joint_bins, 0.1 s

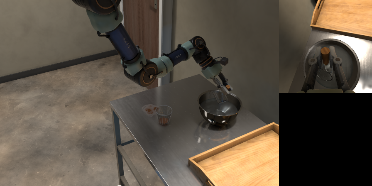R joints 81 20 76 -43 -83 -90, -77 -527 197, -64 -30 -71, -23 95 -19, 15. Torso joints 471. Base. Camera -741 319 896, 70 -43 -57, -54 -84 -3

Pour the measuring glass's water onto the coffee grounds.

128 129 126 127 128 129 1 128 128 128 128
